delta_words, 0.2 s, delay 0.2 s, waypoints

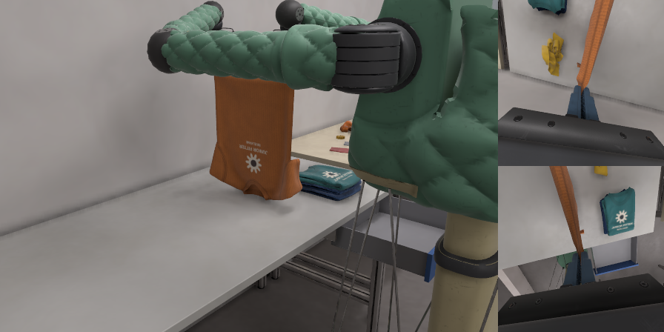R 139 206 1559, 6 100 7, 64 -9 77, 4. L -121 205 1775, 6 100 8, -64 10 -76, 4. Base. Camera 1473, 0 31 95, 100 0 0

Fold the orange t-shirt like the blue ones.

R left 37 down 22 near 43 tipaway 0 close 1 L left 37 down 23 near 44 tipaway 3 tipright 3 close 1 B500500500
